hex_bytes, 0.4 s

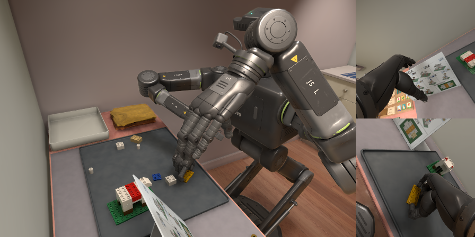R 51 647 703, 0 100 0, -50 0 -87, 35, tips 16 12 111, 15 82 111, 6 44 70, -10 41 62, -21 40 56. L 62 260 381, 0 100 0, 84 0 54, 96, tips 15 12 123, 21 -106 124, 4 -106 125, -13 -107 122, -28 -104 102. Base. Camera 656, 1 48 88, 100 -2 0

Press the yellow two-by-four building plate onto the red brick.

7B08A5630800817617C9C8038387F680C7D77F28008007F18017FF7F27F480D7F07FF8047FE800800800000800800800800800800800800800800800800800800800800800800
